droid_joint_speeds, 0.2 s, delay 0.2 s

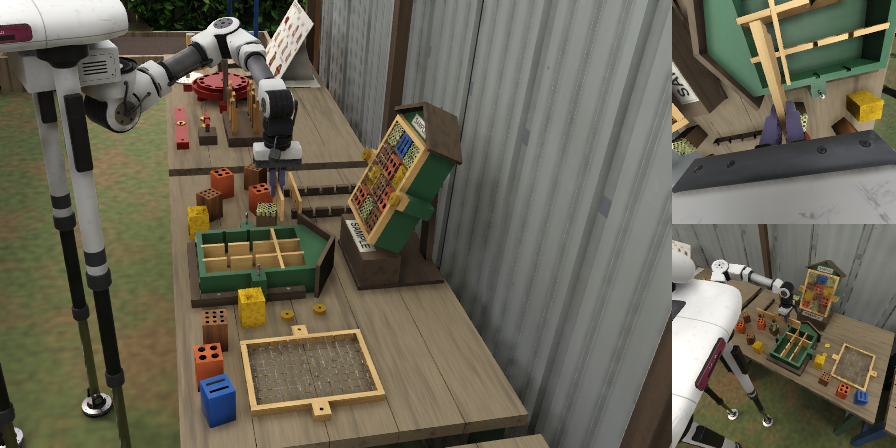R joints -16 109 91 120 74 80 8, 535 -293 938, 0 0 -100, -94 34 0, 7. Torso joints 618. Base. Camera -198 -1605 1730, 49 71 -51, 84 -54 6

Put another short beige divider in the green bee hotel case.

[0.53, -0.25, -0.07, 0.05, 0.19, 0.17, -0.63, 1.00, 0.004, 0.000, 0.000, 0.00]
